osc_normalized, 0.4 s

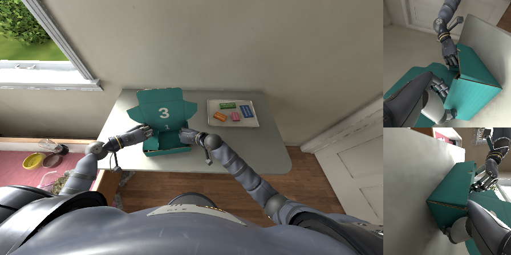R 476 58 877, 74 9 -67, -16 99 -5, 4, tips 12 37 123, 21 55 123, 4 56 123, -12 56 121, -27 58 109. L 432 251 928, 71 -14 -69, -19 90 -39, 33, tips 14 -13 124, 21 -59 124, 4 -63 125, -13 -58 122, -27 -60 109. Base. Head 5 56. Camera 118 7 1483, 55 5 -83, 8 -100 0

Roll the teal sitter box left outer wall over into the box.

[0.000, 0.000, 0.000, 0.000, 0.000, 0.000, 1.00, 0.000, 0.000, 0.000, 0.000, 0.000, 0.000, 0.000, 0.000, 0.000, -0.002, -0.014, -0.008, 0.000, 0.000, 0.000, 0.003, 0.009, -0.083, 0.308, 0.019, 0.015, 0.63, -0.003, -0.046, -0.004, 0.000, 0.035, -0.003, 0.000, 0.032, -0.006, 0.000, 0.029, 0.000, 0.000, 0.025, 0.000, 0.000, 0.000, 0.000, 0.000, 0.000]
